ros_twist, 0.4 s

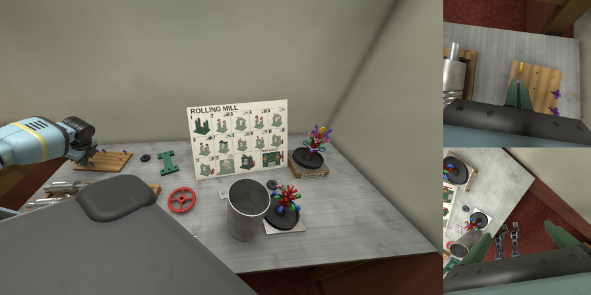R 535 -257 384, 0 0 -100, 0 -100 0, 110. L 176 814 37, -25 39 -89, 84 54 0, 3. Base. Head 36 41. Camera 172 50 523, 61 44 -66, 59 -81 0

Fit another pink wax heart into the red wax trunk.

right_twist: {linear: {x: 0.000, y: 0.000, z: 0.000}, angular: {x: 0.00, y: 0.00, z: 0.00}}
right_gripper: {position: 0.110}
left_twist: {linear: {x: 0.000, y: 0.000, z: 0.026}, angular: {x: 0.00, y: 0.00, z: 0.00}}
left_gripper: {position: 0.000}
cmd_vel: {linear: {x: 0.000, y: 0.000}, angular: {z: 0.000}}
head: {pan: 0.00, tilt: 0.00}
